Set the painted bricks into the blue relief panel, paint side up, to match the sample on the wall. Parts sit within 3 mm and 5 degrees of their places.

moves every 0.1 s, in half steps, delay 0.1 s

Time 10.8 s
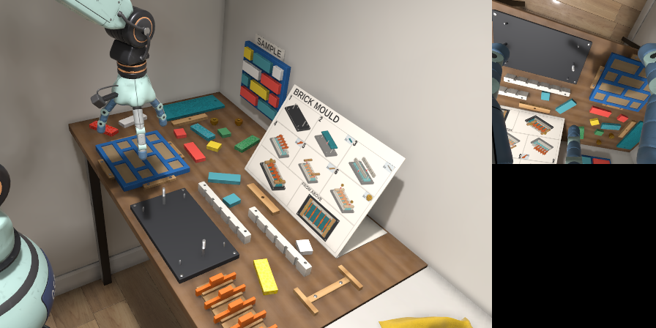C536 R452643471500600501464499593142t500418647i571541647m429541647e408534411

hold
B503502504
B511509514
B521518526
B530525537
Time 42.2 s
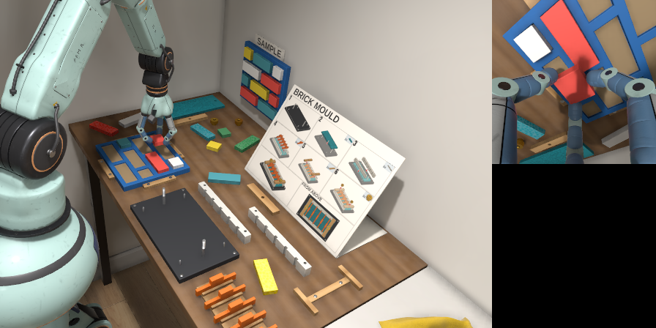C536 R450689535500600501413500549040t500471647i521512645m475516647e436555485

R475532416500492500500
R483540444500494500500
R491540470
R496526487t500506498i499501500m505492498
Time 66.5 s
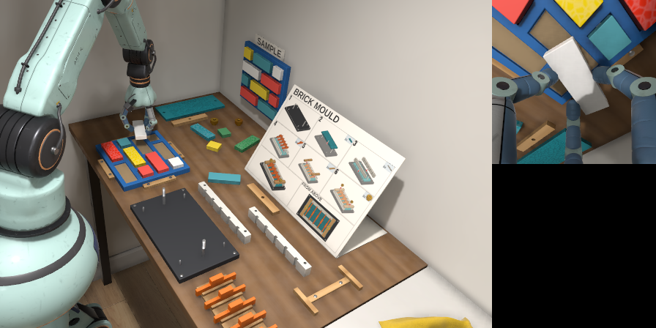C536 R437694561500600500421500562043t500472646i528516647m475513646e429568502

R509514475500466500500
R509520478499474501500
R507522485500484500500
R503516492
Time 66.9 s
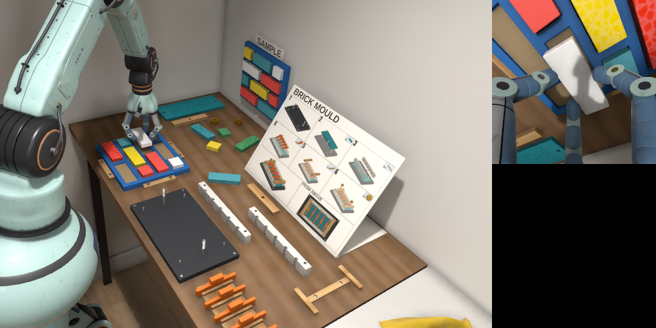C536 R439699556500600500410500545043t500471646i528516647m475513646e431569502

Rm504501499
hold
hold
R500504500i493497498m503499499
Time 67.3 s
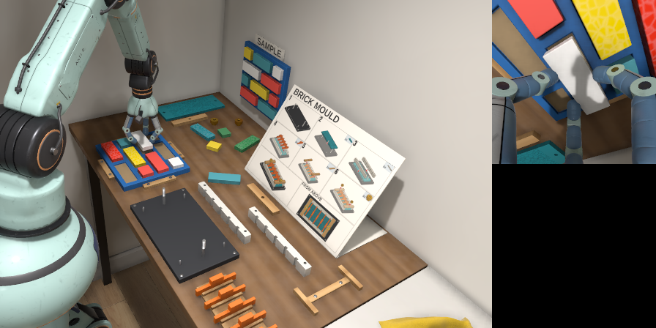C536 R439699556500600500410500544043t500472646i528516647m476514646e431569502

R500510500500498500500
R501512499
R500510500
R500510500
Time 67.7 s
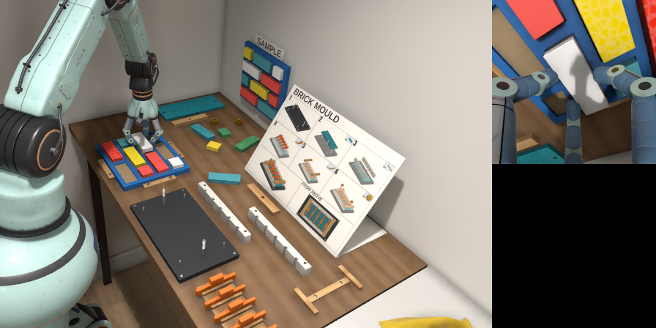C536 R439702556500600500410500543043t500472646i528516647m475513646e431570503

R500508500i495497499m502500500
R500504500t500501500i498499500m501500500
Rt500499500i501501500m499501500
Rt500496500i503502500m497502500
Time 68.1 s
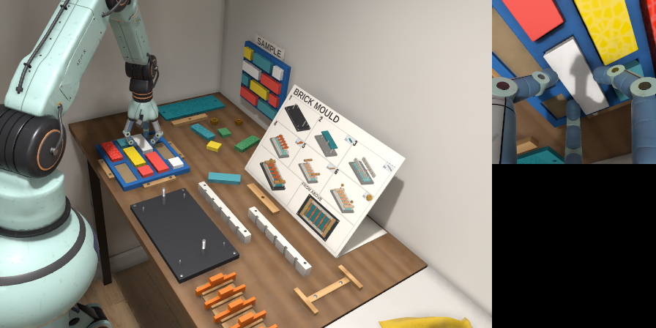C536 R439703556500600500410500543044t500471646i528517647m475513646e431571503

Rt500495500i504502500m496503500
Rm497502500
hold
Ri502501500
Ri502501500
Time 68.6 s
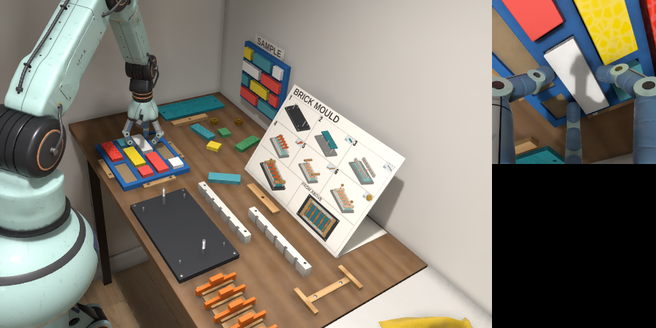C536 R439703556500600500410500543054t500466646i532519647m471516646e431571503

Ri502501500
Ri502501500
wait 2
R500480500
R504460502500502500500t500498500i502501500m498502500
R528452503500506500500t500497500i499499500m497502500
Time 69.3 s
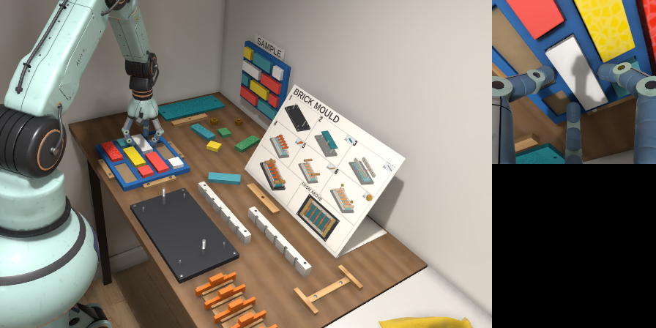C536 R439698556500600500410500544055t500466646i534520647m471516646e431568501

R558456508500510500500
R583470515500516500500i498499500
R597486518500522500500m499501500
R601496516500524500500
